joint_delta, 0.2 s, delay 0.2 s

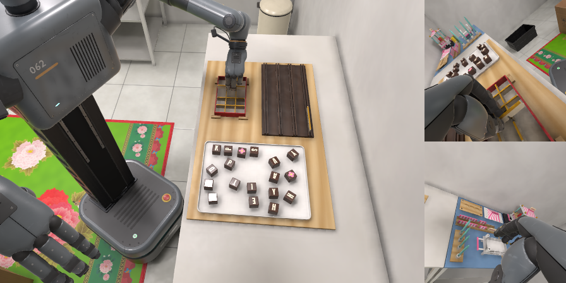R joints 28 76 17 119 -102 102 -148, 461 -258 455, 1 -1 -100, 100 0 1, 96, tips 17 -13 122, 29 106 123, 6 107 125, -18 107 121. L joints -42 56 25 117 97 -69 -71, 309 461 63, 0 -1 -100, -49 87 0, 0, tips 17 -39 123, 24 -54 124, 6 -53 125, -13 -42 57. Torso joints 711. Camera 731 -229 890, -34 44 -83, 82 57 -3

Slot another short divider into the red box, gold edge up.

R497499503500500500500500 L501482507488518497460500t501488496i499506498m500505498r500501500
